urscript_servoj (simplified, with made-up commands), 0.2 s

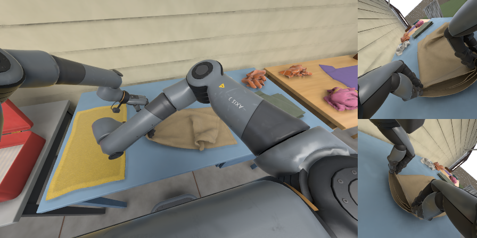R joints 93 12 -99 97 76 -106 164, 472 58 873, 6 -11 -99, 49 -86 13, 0, tips 17 39 123, 24 51 125, 6 52 124, -13 48 121. L joints 108 33 -136 70 -158 -38 -97, 614 54 872, 2 -11 -99, -18 98 -11, 0, tips 16 -38 124, 24 -49 125, 6 -48 125, -13 -47 121. Torso joints 640. Base. Head -14 52. Camera 123 -19 1388, 60 -15 -78, -25 -97 0
right: servoj([1.6208, 0.2062, -1.7363, 1.6890, 1.3219, -1.8517, 2.8682])
right: rq_move(255)
right: set_thumb([0.017, 0.039, 0.123])
right: set_index([0.024, 0.051, 0.125])
right: set_middle([0.006, 0.052, 0.124])
right: set_ring([-0.013, 0.048, 0.121])
left: servoj([1.8819, 0.5793, -2.3731, 1.2227, -2.7580, -0.6634, -1.6855])
left: rq_move(255)
left: set_thumb([0.016, -0.038, 0.124])
left: set_index([0.024, -0.049, 0.125])
left: set_middle([0.006, -0.048, 0.125])
left: set_ring([-0.013, -0.047, 0.121])
set_torso([0.640])
set_base([0.000, 0.000, 0.0000])
set_head([-0.2498, 0.9011])

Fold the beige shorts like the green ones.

right: servoj([1.6254, 0.2105, -1.7293, 1.6929, 1.3279, -1.8591, 2.8661])
right: set_thumb([0.021, 0.067, 0.110])
right: set_index([0.022, 0.033, 0.117])
right: set_middle([0.006, 0.044, 0.121])
left: servoj([1.8926, 0.5821, -2.3755, 1.2256, -2.7583, -0.6688, -1.6793])
left: set_thumb([0.020, -0.068, 0.110])
left: set_index([0.022, -0.032, 0.117])
left: set_middle([0.006, -0.039, 0.120])
left: set_ring([-0.013, -0.048, 0.121])
set_base([0.000, 0.000, 0.0001])
